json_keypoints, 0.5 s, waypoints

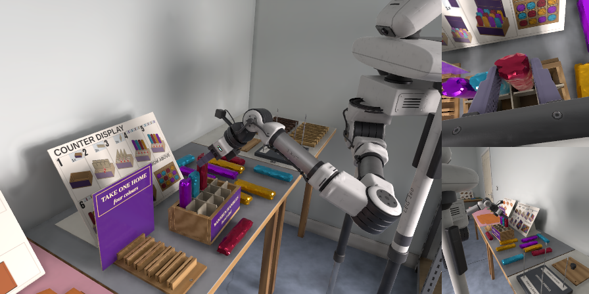R 763 30 197, 62 -36 -70, -53 -85 -3, 39. Base. Camera 819 915 633, -11 -91 -40, -99 10 3
{"arm": {"points": [689.0, 73.0, 280.7, 778.4, 54.4, 197.5, 747.4, 4.8, 195.9]}, "base": [0.0, 0.0, 0.000]}

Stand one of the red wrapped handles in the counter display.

{"arm": {"points": [690.8, 73.9, 249.4, 778.6, 53.8, 165.4, 749.6, 7.4, 164.1]}, "base": [0.1, 0.0, 0.000]}
